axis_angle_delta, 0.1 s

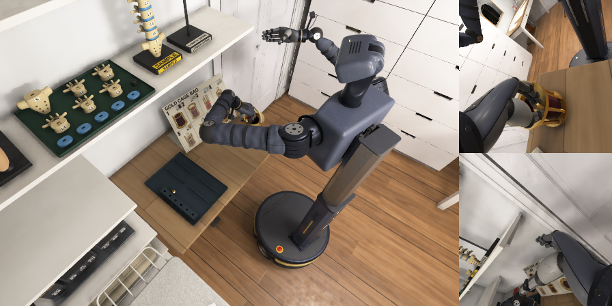R 600 -122 1340, 1 100 -4, 100 -1 -9, 96, tips 15 -12 123, 21 106 124, 4 106 125, -13 107 122, -28 104 102. L 479 103 982, 14 -10 -98, 60 80 0, 13, tips 16 -32 124, 24 -59 125, 7 -61 125, -10 -42 56, -22 -42 51. Base. Camera -257 742 2058, 47 -33 -82, -57 -82 0

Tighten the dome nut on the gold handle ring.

right position: 0.1 -0.1 0.0; thumb: 0.0 0.0 0.0
left position: 0.1 -0.2 0.0; rotation: -0.01 0.00 -1.00 26.8; gripper: 0.0; thumb: 0.0 -1.1 -0.3; index: -0.1 0.6 -0.1; middle: 0.0 0.6 -0.2; ring: 0.0 0.0 0.0; little: 0.1 0.0 0.0
base: 0.0 0.0 0.0
